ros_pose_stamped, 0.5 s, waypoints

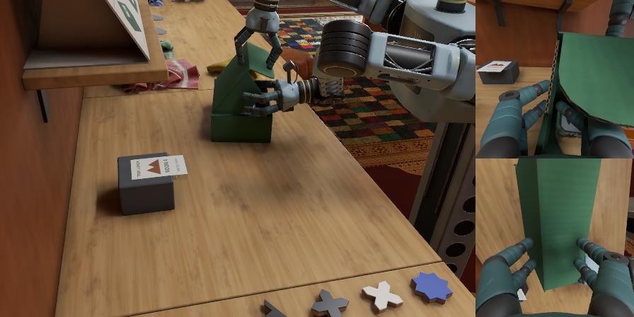R 491 -76 1000, 14 0 -99, -99 -1 -14, 62, tips 19 -38 131, 19 40 131, -19 39 131, -19 -38 131. L 513 0 921, 99 9 -13, 10 -99 7, 8, tips 19 13 129, 19 -11 128, -19 -15 131, -19 10 127. Base. Camera 564 1040 1396, -3 -85 -53, -100 1 3
right_pose: {position: {x: 0.4911, y: -0.0762, z: 0.9999}, orientation: {x: -0.710, y: 0.701, z: -0.048, w: 0.048}}
right_gripper: {position: 0.0618}
right_thumb: {thumb_x: 0.0189, thumb_y: -0.0382, thumb_z: 0.1308}
right_index: {index_x: 0.0186, index_y: 0.0398, index_z: 0.1313}
right_middle: {middle_x: -0.0186, middle_y: 0.0386, middle_z: 0.1310}
right_ring: {ring_x: -0.0186, ring_y: -0.0377, ring_z: 0.1308}
left_pose: {position: {x: 0.5134, y: 0.0002, z: 0.9205}, orientation: {x: -0.748, y: -0.059, z: -0.661, w: 0.006}}
left_gripper: {position: 0.0078}
left_thumb: {thumb_x: 0.0185, thumb_y: 0.0125, thumb_z: 0.1288}
left_index: {index_x: 0.0186, index_y: -0.0115, index_z: 0.1279}
left_middle: {middle_x: -0.0186, middle_y: -0.0150, middle_z: 0.1307}
left_ring: {ring_x: -0.0186, ring_y: 0.0096, ring_z: 0.1273}
base: {forward: 0.0000, left: 0.0000, turn_left: 0.000}

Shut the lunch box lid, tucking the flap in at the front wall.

right_pose: {position: {x: 0.4922, y: -0.0767, z: 0.9988}, orientation: {x: -0.709, y: 0.702, z: -0.049, w: 0.050}}
right_gripper: {position: 0.0607}
right_thumb: {thumb_x: 0.0189, thumb_y: -0.0386, thumb_z: 0.1309}
right_index: {index_x: 0.0186, index_y: 0.0378, index_z: 0.1313}
right_middle: {middle_x: -0.0186, middle_y: 0.0367, middle_z: 0.1310}
right_ring: {ring_x: -0.0186, ring_y: -0.0377, ring_z: 0.1309}
left_pose: {position: {x: 0.4558, y: -0.0052, z: 0.9264}, orientation: {x: -0.748, y: -0.059, z: -0.661, w: 0.006}}
left_gripper: {position: 0.0068}
left_thumb: {thumb_x: 0.0185, thumb_y: 0.0127, thumb_z: 0.1288}
left_index: {index_x: 0.0186, index_y: -0.0102, index_z: 0.1271}
left_middle: {middle_x: -0.0186, middle_y: -0.0152, middle_z: 0.1298}
left_ring: {ring_x: -0.0186, ring_y: 0.0099, ring_z: 0.1273}
base: {forward: -0.0005, left: 0.0005, turn_left: 0.001}
